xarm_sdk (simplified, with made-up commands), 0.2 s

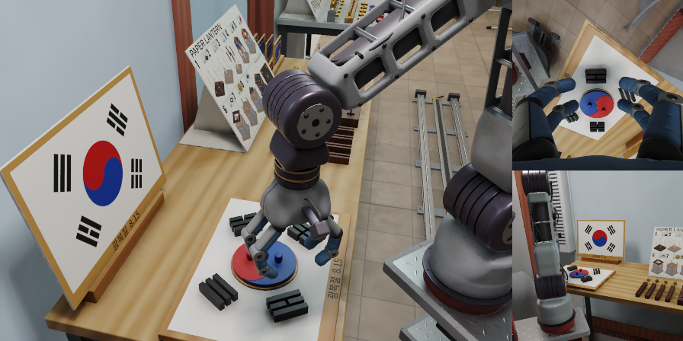R 705 -56 156, 0 0 -100, 99 -17 0, 59, tips 18 -38 138, 18 37 138, -18 38 138, -18 -38 138. Base. Camera 1004 362 666, -41 -72 -57, -87 49 0
arm.set_servo_cartesian([705.0, -55.7, 156.3, -179.9, 0.0, 80.3])
arm.set_gripper_position(397)
arm.move_thumb(18.4, -37.6, 138.5)
arm.move_index(18.4, 37.4, 137.9)
arm.move_middle(-18.4, 37.9, 138.2)
arm.move_ring(-18.4, -37.6, 138.1)
base.move(0.0, 0.0, 0.0)

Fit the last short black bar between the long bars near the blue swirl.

arm.set_servo_cartesian([702.5, -55.4, 182.8, -179.7, 0.0, 80.3])
arm.set_gripper_position(517)
arm.move_thumb(18.4, -47.6, 146.5)
arm.move_index(18.4, 47.4, 146.4)
arm.move_middle(-18.4, 47.6, 146.7)
arm.move_ring(-18.4, -47.4, 146.5)
base.move(-0.2, -0.2, 0.0)
